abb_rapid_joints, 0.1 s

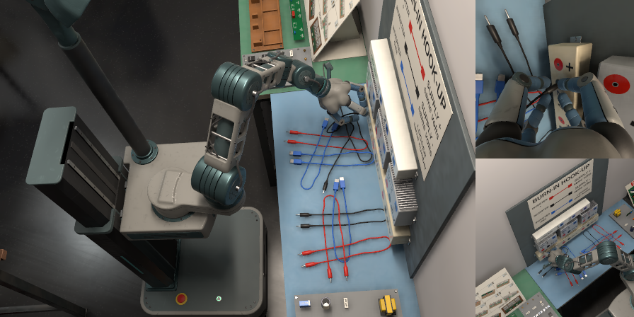R joints 9 -69 29 109 37 16 88, 621 267 104, 67 -1 -74, 50 -73 46, 27, tips 0 -24 158, 20 0 156, 0 22 157, -24 0 157. Torso joints 529. Base. Camera 469 -580 1377, -15 48 -87, 99 3 -16
MoveAbsJ [8.8,-69.0,28.7,108.6,37.5,15.6,88.1], vmax, fine, tool0;
g_MoveTo 27.1;
Set_thumb [0.0,-24.2,157.6];
Set_index [20.4,0.0,155.9];
Set_middle [0.0,21.9,156.9];
Set_ring [-23.7,0.0,157.4];
Set_torso [528.7];
Set_base [0.0,0.0,0.0];

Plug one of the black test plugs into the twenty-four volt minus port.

MoveAbsJ [10.7,-83.5,39.2,118.1,56.4,-4.2,107.7], vmax, fine, tool0;
g_MoveTo 29.1;
Set_thumb [0.0,-24.9,157.8];
Set_index [29.4,0.0,159.0];
Set_middle [0.0,23.0,157.4];
Set_ring [-24.5,0.0,157.8];
Set_base [0.1,0.0,0.0];
